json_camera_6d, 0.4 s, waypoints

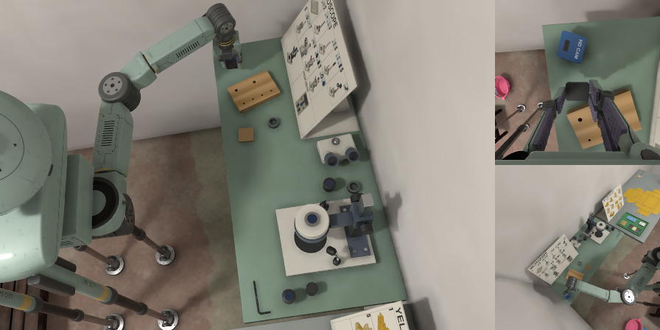R -55 -354 1519, 9 28 96, 99 -9 -7, 39. Base. Camera 1295, -10 -42 -90
{"arm": {"position": [-0.055, -0.354, 1.519], "rotation": [-0.067, -0.955, 0.288, 0.994, -0.090, -0.069], "gripper": 0.039}, "base": [0.000, 0.000, 0.000]}

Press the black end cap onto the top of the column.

{"arm": {"position": [-0.007, -0.317, 1.365], "rotation": [0.251, -0.935, 0.250, 0.959, 0.205, -0.198], "gripper": 0.028}, "base": [0.000, 0.000, 0.000]}
